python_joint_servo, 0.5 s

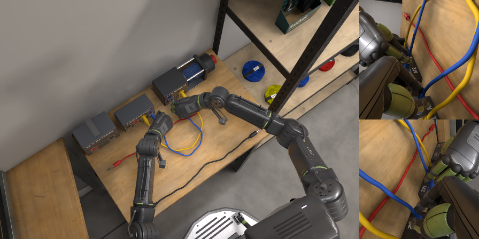R joints 47 28 -46 75 71 -49 -81, 632 -120 43, 62 0 -79, 0 100 1, 0, tips 16 35 125, 16 55 126, 6 43 74, -10 40 66, -21 39 59. L joints 48 12 -50 71 53 -45 -71, 631 -17 43, 67 -2 -74, 4 100 1, 0, tips 16 -35 125, 16 -55 126, 6 -43 74, -10 -40 66, -22 -39 59. Torso joints 467. Base. Camera 175 210 1408, 28 -21 -94, -58 -81 1
right.servo_j([0.815, 0.486, -0.799, 1.302, 1.234, -0.853, -1.416])
right.gripper.move(0.000)
right.move_thumb(0.016, 0.035, 0.125)
right.move_index(0.016, 0.055, 0.126)
right.move_middle(0.006, 0.043, 0.074)
right.move_ring(-0.010, 0.040, 0.066)
right.move_little(-0.021, 0.039, 0.059)
left.servo_j([0.836, 0.208, -0.871, 1.235, 0.922, -0.790, -1.238])
left.gripper.move(0.000)
left.move_thumb(0.016, -0.035, 0.125)
left.move_index(0.016, -0.055, 0.126)
left.move_middle(0.006, -0.043, 0.074)
left.move_ring(-0.010, -0.040, 0.066)
left.move_little(-0.022, -0.039, 0.059)
torso.move(0.467)
base.move(0.000, 0.000, 0.000)

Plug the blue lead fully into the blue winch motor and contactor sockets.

right.servo_j([0.860, 0.433, -0.792, 1.173, 1.279, -0.852, -1.511])
right.move_thumb(0.021, 0.075, 0.102)
right.move_index(0.025, 0.016, 0.100)
right.move_middle(0.006, 0.044, 0.070)
right.move_ring(-0.010, 0.040, 0.061)
right.move_little(-0.020, 0.040, 0.055)
left.servo_j([0.884, 0.165, -0.865, 1.102, 0.989, -0.762, -1.330])
left.move_thumb(0.021, -0.075, 0.103)
left.move_index(0.025, -0.014, 0.100)
left.move_middle(0.006, -0.043, 0.068)
left.move_ring(-0.010, -0.040, 0.060)
left.move_little(-0.020, -0.039, 0.055)
